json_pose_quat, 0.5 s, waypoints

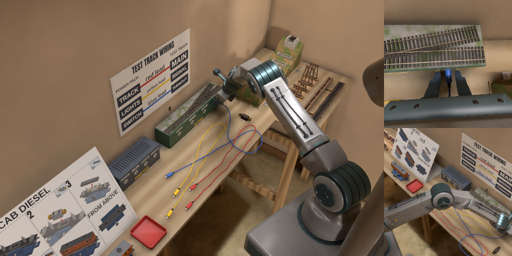R 783 -195 51, 48 1 -88, 29 -95 15, 30. Camera -186 676 1104, 58 -43 -69, -59 -80 0
{"arm": {"position": [0.783, -0.195, 0.051], "rotation": [0.037, 0.956, 0.159, 0.243], "gripper": 0.030}}

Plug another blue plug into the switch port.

{"arm": {"position": [0.759, -0.186, 0.100], "rotation": [0.035, 0.955, 0.156, 0.248]}}
